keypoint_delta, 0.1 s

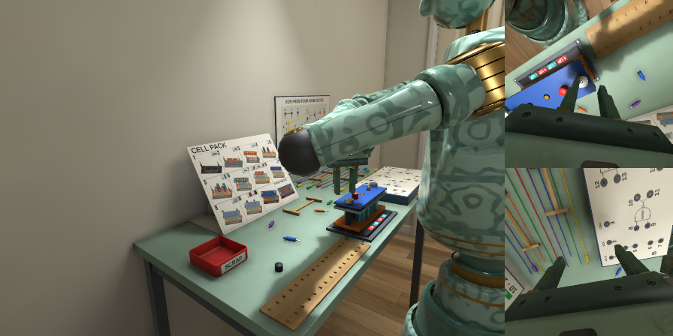R 449 231 1196, 0 100 0, 74 0 -67, 92. L 255 252 764, 1 100 0, -99 1 -11, 35. Base. Camera 388, -1 22 97, 100 5 0

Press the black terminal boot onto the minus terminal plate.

R500500500500500500500500500 L460505467501501497500501504 B500500500
